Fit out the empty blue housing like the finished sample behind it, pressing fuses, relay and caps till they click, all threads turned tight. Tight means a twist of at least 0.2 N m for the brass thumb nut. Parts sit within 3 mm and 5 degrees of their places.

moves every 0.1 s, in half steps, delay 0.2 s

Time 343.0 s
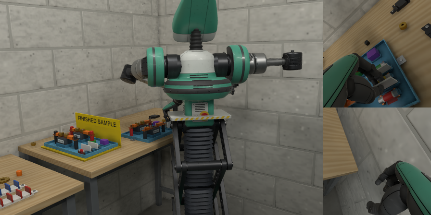C511 R611577735500600500494500600024t515520624i515574626m507544574r490540566l478539559e670525646 L512612692498600501581502442000t515461624i524447625m506446625r490457556l478458551e455540688

L500508498
L500510500
L500512500
L500500500
L502496502
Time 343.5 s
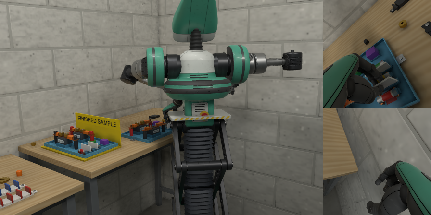C511 R611577735500600500494500600024t515520624i515574626m507544574r490540566l478539559e670525646 L512614691498600501581502442000t514461624i524447625m506446625r490457556l478458551e455541687

hold
hold
Lt503488496m499506497
hold
hold
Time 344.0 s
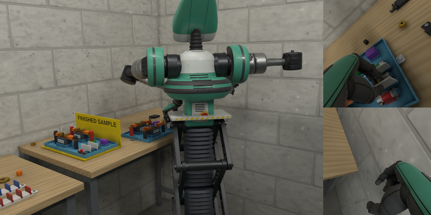C511 R611577735500600500494500600024t515520624i515574626m507544574r490540566l478539559e670525646 L512613692498600501581502442000t515461624i524447625m506446625r490457556l478458551e455541688

L502500500498500502500
L502500502494502502500
L502502502494502502500
L500506502
L500508500
L500506500
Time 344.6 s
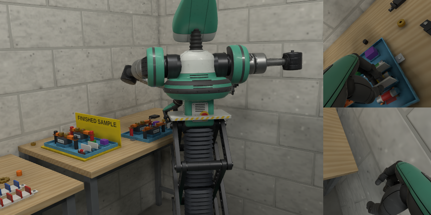C511 R611577735500600500494500600024t515520624i515574626m507544574r490540566l478539559e670525646 L513614692497600498581501441000t515461624i524447625m505446625r490457556l478458551e455541688

L500504500
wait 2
L500502500t502491497i499505498m500504498
Lt501497499i500502499m500501499
Lt500501500i500499500m500499500
Lt500501500i500498500m500499500
Lt500502500i500498500m500498500
Lt500502500i500497500m500497500
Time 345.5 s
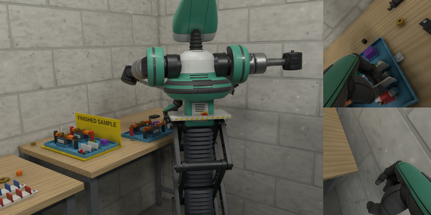C511 R611577735500600500494500600024t515520624i515574626m507544574r490540566l478539559e670525646 L513615692497600498581501441002t515462624i524446625m505445625r490457556l478458551e455541688

Lt500506500i500492500m500494500r500501502l500501501
Lm500494500r500503503l501502503
Li499495500r500503504l501502506
Lm501497501r500501506l500500504
Lt501503501l500501502
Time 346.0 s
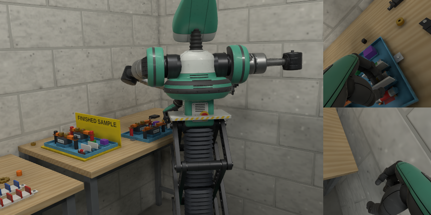C511 R611577735500600500494500600024t515520624i515574626m507544574r490540566l478539559e670525646 L513615692497600498581501441015t514468624i524438625m505438624r490460559l479460554e455541688

Lr500500502l500500502
L500498500t501503501r500500502
L500492500r500500502l500500502
L500486500
L500478500r500500501
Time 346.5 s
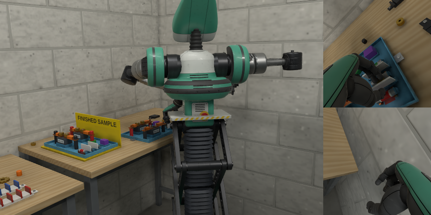C511 R611577735500600500494500600024t515520624i515574626m507544574r490540566l478539559e670525646 L513615692497600498581501441017t515469624i523437625m506437625r490460564l478460558e455541688

L500474500t500499500r500500501l501500501
L500474500e502480504
L500476500e506474506
L502478500l500501501e506474506
L500482500e506478504
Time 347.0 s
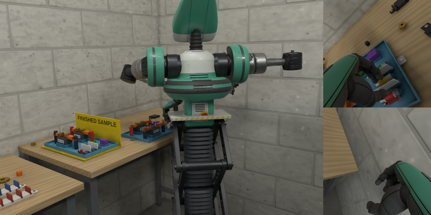C511 R611577735500600500494500600024t515520624i515574626m507544574r490540566l478539559e670525646 L513609692497600498581501441018t516470625i523437625m506437625r490460566l479460559e455537688

L500490500e504482504
L500496500e502494502
hold
hold
hold
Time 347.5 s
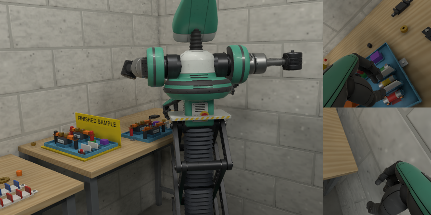C511 R611577735500600500494500600024t515520624i515574626m507544574r490540566l478539559e670525646 L513606692497600498581501441018t516470625i523437625m506437625r490460566l479461560e455534689

hold
hold
hold
Li500499501
Lt499506501i500491502m499505497
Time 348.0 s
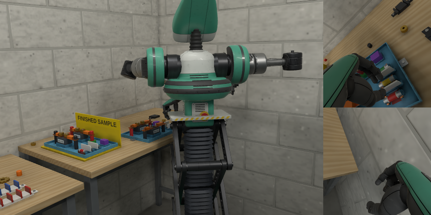C511 R611577735500600500494500600024t515520624i515574626m507544574r490540566l478539559e670525646 L513606692497600498581501441018t516470625i523437625m506437625r490460566l479461560e455534689

Lt499520502i497477502m499517482
Lt499534500i495466499m499518465
Lt500535497i495468496m499514460
Lt501524496m500502472
Li496491497m501500486
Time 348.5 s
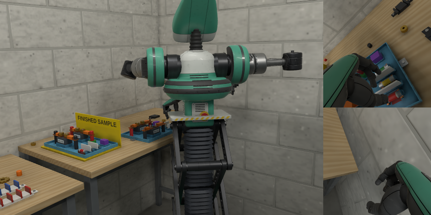C511 R611577735500600500494500600024t515520624i515574626m507544574r490540566l478539559e670525646 L513606692497600498581501441056t514501626i519403626m505457591r490460566l479461560e455534689

Li497497499m501500494
Lm501500496
hold
Lm500500499
hold
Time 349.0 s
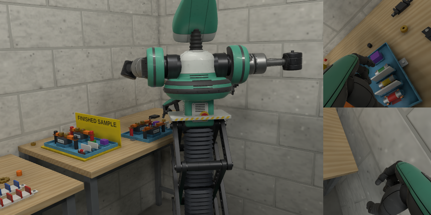C511 R611577735500600500494500600024t515520624i515574626m507544574r490540566l478539559e670525646 L513606692497600498581501441072t515512623i515394623m506457575r490460566l479461560e455534689

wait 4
L496500500t500498501i500502501
L481500509500498500500t500488502i500513502
L461500519t500483502i500518502
L436500532502496500500
L415498540502494500500t500491500i500511500e425470451
L403498546500494500500t500491499i500511500e422468439
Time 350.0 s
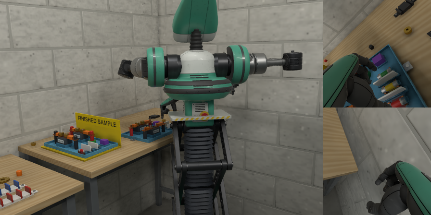C511 R611577735500600500494500600024t515520624i515574626m507544574r490540566l478539559e670525646 L503606697497600498582501443047t515496625i515412626m506457575r490460566l479461560e448531685

L399498547500494500500t500490500i500511500e424474431
L399500547502494500500t500490500i500506500e435482429
L397500547502494500500t500491500i500505500e441484428
L395498545502494500500t500500499i500504499m500500499l500500499
L395500543502494500500t500495499i500510499m500500497r500500498l500499498
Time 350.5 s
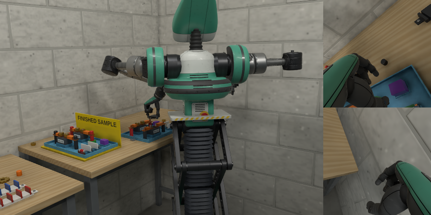C511 R611577735500600500494500600024t515520624i515574626m507544574r490540566l478539559e670525646 L479606708498600498585501447028t515483625i516424626m506457575r490460566l479461560e429525667

L393500539502494502500t500498500i500501500m500499500r499500500l500499500
L393498537502494502500t500496500i500502500m500500501l501500500
L392498533502494500500t499500500i499496500r500500501
L390500529502492500500
L388500525502492500500
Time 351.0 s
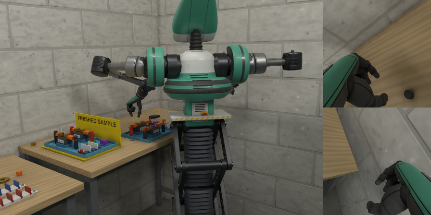C511 R611577735500600500494500600024t515520624i515574626m507544574r490540566l478539559e670525646 L451606719498600498588501452022t515480624i515428625m506456574r490460566l479461559e419525649

L389500519502492500500
L389500511502492502500
L388500503502492502500
L388498495502492500500
L389498485502492500500
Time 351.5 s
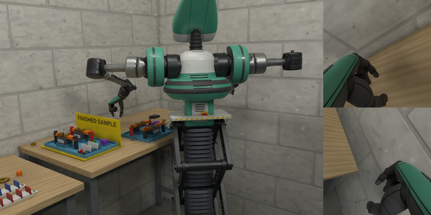C511 R611577735500600500494500600024t515520624i515574626m507544574r490540566l478539559e670525646 L421606723498600499591501458024t515481624i515426625m506457574r490460566l479461559e416527638

L389498475502492500500
L392500465500492500500
L397500455500490502500
L401500447502492502500
L406498438502492500500
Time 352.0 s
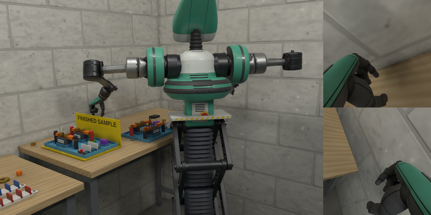C511 R611577735500600500494500600024t515520624i515574626m507544574r490540566l478539559e670525646 L392606716499600499594501465024t515481624i515426625m506457574r490460566l479461559e415529626

L410498432502492500500
L415500424500492502500e508512444
L417500420500492502500e510518443
L417500416500492500500e510514447
L418500414500492498500i499492501
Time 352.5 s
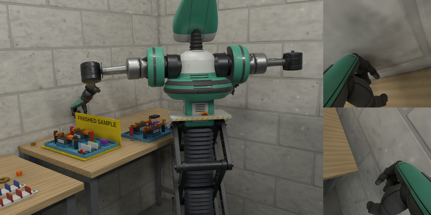C511 R612577735500600500494500600024t515520624i515574626m507544574r490540566l478539559e670525646 L368606695498600500596502472021t515481624i516433625m506457574r490460566l479461559e416531611

L418502410500492498500i499490501
L422502409500492498500i499489501
L426500409500492498500i499488500
L432500407500492498500i499488500e517508461
L436500406500492498500i499489499
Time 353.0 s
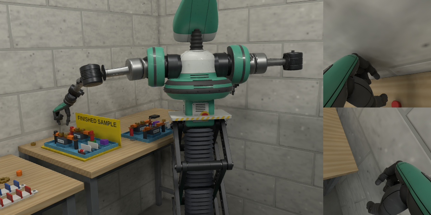C511 R612577735500600500494500600024t515520624i515574626m507544574r490540566l478539559e670525646 L351607673498600500597502478023t515481624i515429626m506457574r490460566l479461559e419532598

L438504404500492498500
L442510404500494500500
L446516404500494500500i500502500
L452522411500494500500i500506500e505512492
Re500500500 L457524419500494500500i501507500
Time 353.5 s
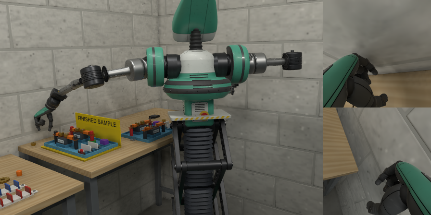C511 R611577735500600500494500600024t515520624i515574626m507544574r490540566l478539559e670524646 L335609648499600501599501484028t515481624i514419625m506457574r490460566l479461559e422533591

L468522438
L477512460500498502500e502508502
L489510479
L496502494
hold
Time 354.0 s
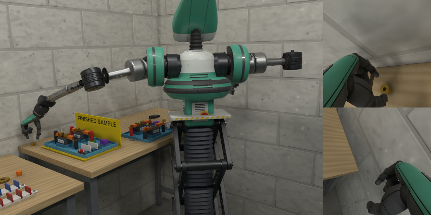C511 R611577735500600500494500600024t515520624i515574626m507544574r490540566l478539559e670524646 L328614634499600501599501486025t515481624i515426625m506457574r490460566l479461559e423536591

hold
L500500500
L502504500
L502508500
L502508500
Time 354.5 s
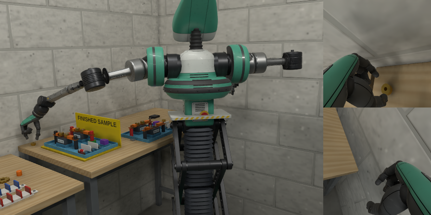C511 R611577735500600500494500600024t515520624i515574626m507544574r490540566l478539559e670524646 L328614634499600501599501486025t515481624i515426625m506457574r490460566l479461559e423536592

L502508500
L502508500
L502508498
L502508498
L502508500
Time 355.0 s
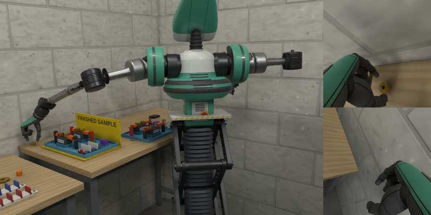C511 R611577735500600500494500600024t515520624i515574626m507544574r490540566l478539559e670524646 L328617634499600501599501486025t515481624i515426625m506457574r490460566l479461559e423537592

L502510500
L502512500
L502512500
L500510502
L500510500
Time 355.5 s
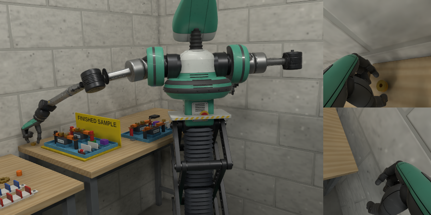C511 R611577735500600500494500600024t515520624i515574626m507544574r490540566l478539559e670524646 L329620634499600501599501487025t515481624i515426625m506457574r490460566l479461559e423537593

L500510500
L500512500
L500512500
L500500500i500500501
Lt502499501
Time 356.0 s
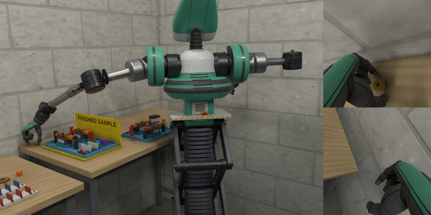C511 R612577735500600500494500600024t515520624i515574626m507544574r490540566l478539559e670524646 L329622634499600501599501487025t514481624i515426625m506457574r490460566l479461559e422538594

hold
L500500500t501500500i500501500
Lt501499500
hold
Lt500498500i499503500
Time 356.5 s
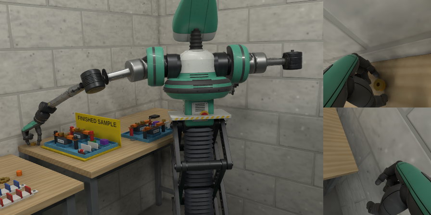C511 R611577735500600500494500600024t515520624i515574626m507544574r490540566l478539559e670524646 L329621634499600501599501487024t515480624i515426626m506457574r490460566l479461559e422538594

Lt500495500i499506500
Li500506500
Lt500495500i500507500
Lt500495500i500507500
Lt500495500i500506500
Lt500495500i501507500
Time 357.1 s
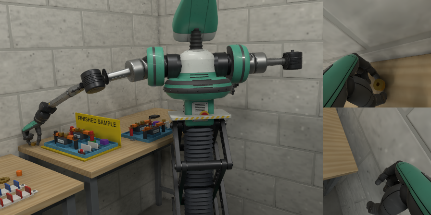C511 R611577735500600500494500600024t515520624i515574626m507544574r490540566l478539559e670524646 L329621634499600501599501487014t515475625i515435626m506457574r490460566l479461559e422538594

Lt500499499i500503499
Lt501494498i501506498m500500499
Lt501490497i502510496m500500497r500500497l500500498
Lt501486497i502512496
Lm500500497r500500497l501500497
Lt501487497i501510497m500500497r500500497
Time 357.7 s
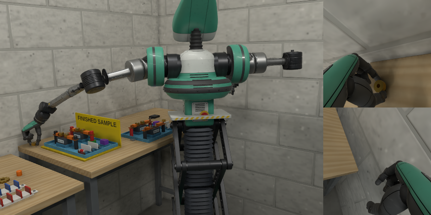C511 R611577735500600500494500600024t515520624i515574626m507544574r490540566l478539559e670524646 L329621634499600501599501487012t515474624i516439625m506456572r490460564l479461558e422538594

Lm500500497r500500497l501499498
Lm500500497r500500497l500500498
hold
L500498500i502511497m500500497r500499497l500500498
L500486500
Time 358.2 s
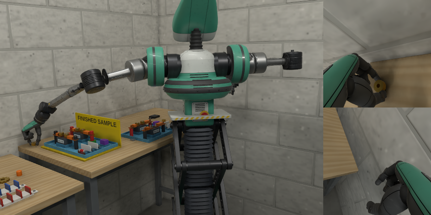C511 R611577735500600500494500600024t515520624i515574626m507544574r490540566l478539559e670524646 L329621634499600501599501487011t515474624i515438625m506456568r490460560l479461554e422538594

L498474500m500500497r500499498l500499498
L500460498
L500452500m500499498r499499498
L500456498
L500466500m500499498r500499499l500499499
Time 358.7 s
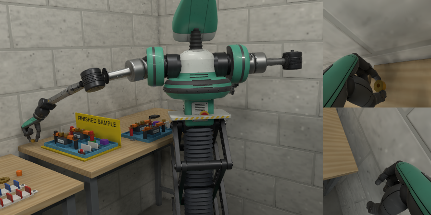C511 R611577735500600500494500600024t515520624i515574626m507544574r490540566l478539559e670524646 L329613634499600501599502487011t515473624i516438626m506455564r490459557l479460552e423535591

L500480500
Lr500498499l500499499
hold
hold
B497501503
B489504515
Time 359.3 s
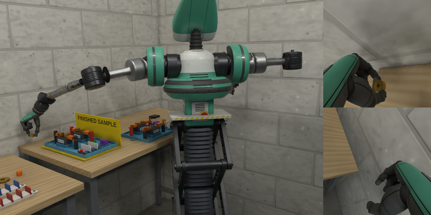C511 R611577735500600500494500600024t515520624i515574626m507544574r490540566l478539559e670524646 L329609634499600501599501487012t515473624i516438626m506455562r490457556l478458551e424534589

B476507532
B464510548
B455512559
B451514564
B451513563
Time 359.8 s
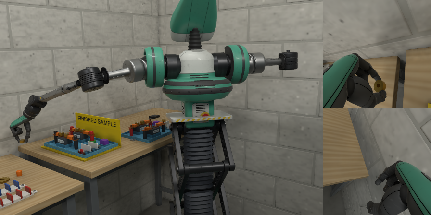C511 R590577727500600500479500598024t515520624i515574626m507544574r490540566l478539559e663524648 L326610584499600500600501502012t515473624i516438626m506455562r490457555l478458551e426534560

B457511556
L504494507500500500500 B467509545
L503494510 B480506528
hold
hold
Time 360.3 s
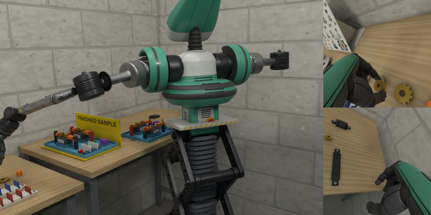C511 R570577714500600501463499593024t515520624i515574626m507544574r490540566l478539559e653524649 L332610530499600502598501518012t515473624i516438626m506455562r490457555l478458551e436534519

hold
hold
hold
hold
Lt502488497
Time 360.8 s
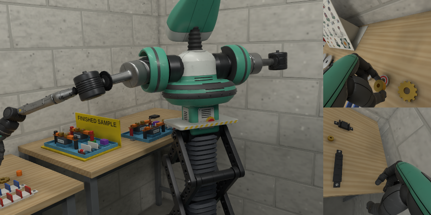C511 R570578716500600500464500593024t515520624i515574626m507544574r490540566l478539559e653524649 L332609533499600501598501518012t515473624i516438626m506455562r490457555l478458551e436534519

hold
hold
hold
L503496519500502500500
L507492542500504500500
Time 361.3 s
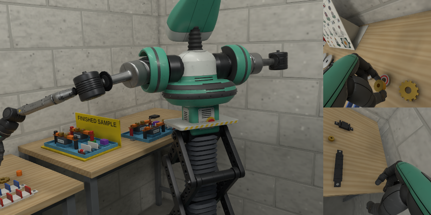C511 R570577715500600500464500593024t515520624i515574626m507544574r490540566l478539559e653524649 L332609532499600501598501518012t516473624i516438626m506455562r490457555l478458551e436534519

L510486566500506500500
L513482585500508500500
L516480599500510500500
L519480604501510498500
L518480606501510498500e484502517
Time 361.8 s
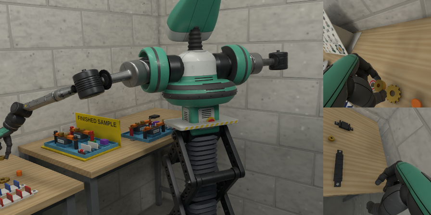C511 R570577715500600500464500593024t515520624i515574626m507544574r490540566l478539559e653524649 L335605553499600501599501511012t516473624i516438626m506455562r490457555l478458551e435532520

L518480606500510500500
L521478605500510500500
L525478605501510498500
L527478605501512498500
L528478604500512500500
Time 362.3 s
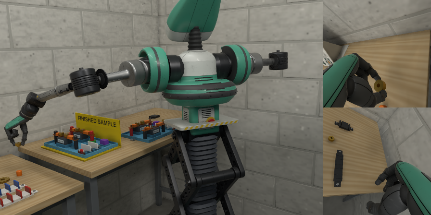C511 R570577715500600500464500593024t515520624i515574626m507544574r490540566l478539559e653524649 L340600578499600501600501503012t516473624i516438626m506455562r490457555l478458551e430531525

L531478601500512500500
L535478600500510500500
L538476599500510500500
L543474597501512498500
L548474595501512498500
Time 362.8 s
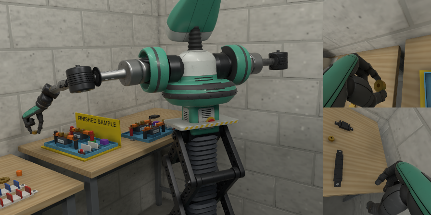C511 R570577715500600500464500593024t515520624i515574626m507544574r490540566l478539559e653524649 L350594607499600500600501492012t516473624i516438626m506455562r490457555l478458551e424529534

L552474592500512500500
L558474588500514500500
L564474583500514500500
L572474578501514498500
L576472573501512498500
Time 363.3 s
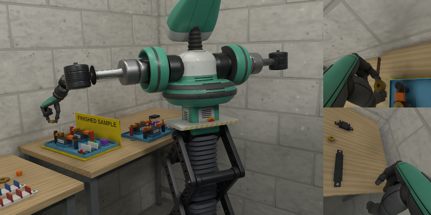C511 R570577715500600500464500593024t515520624i515574626m507544574r490540566l478539559e653524649 L365587630499600500598501480012t516473624i516438626m506455562r490457555l478458551e419527543

L581472567500512500500
L586472560500514500500
L591474552501514498500
L596474547501512498500
L598482539500512500500
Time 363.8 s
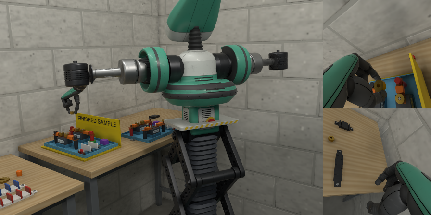C511 R570577715500600500464500593024t515520624i515574626m507544574r490540566l478539559e653524649 L388580646499600501595501469012t516473624i516438626m506455562r490457555l478458551e416526551

L603490534500514500500
L605504529501512498500e491492533
L605514523501512498500e492492536
L605520516500512500500e492492542
L605524512498512499500
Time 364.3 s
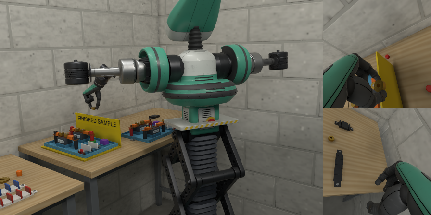C511 R570577715500600500464500593024t515520624i515574626m507544574r490540566l478539559e653523649 L415580654499600502591502458012t516473624i516438626m506455562r490457555l478458551e414524559

L604522509499510497500
L605524505499510497500
L606524504500512500500
L607524502500512500500e502498572
L606524499499510497500e509498581
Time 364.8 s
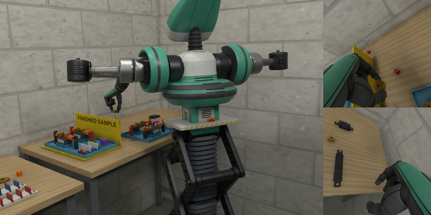C511 R570577715500600500464500593024t515520624i515574626m507544574r490540566l478539559e653524649 L443586656499600501586502449012t516473624i516438626m506455562r490457555l478458551e413524573

L606524499498510499500e514504589
L607528497500510500500e521512594
L603530496501510498500e532516597
L595530495499508497500
L584526495498508499500
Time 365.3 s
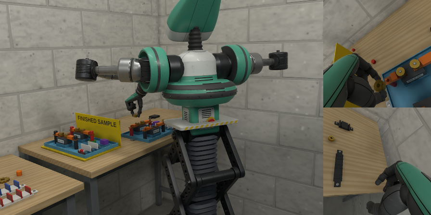C511 R570577715500600500464500593024t515520624i515574626m507544574r490540566l478539559e653524649 L468593655499600501582502442012t516473624i516438626m506455562r490457555l478458551e418526597

L564522495500506500500
L545516496
L522508498501502498500
hold
L500498500
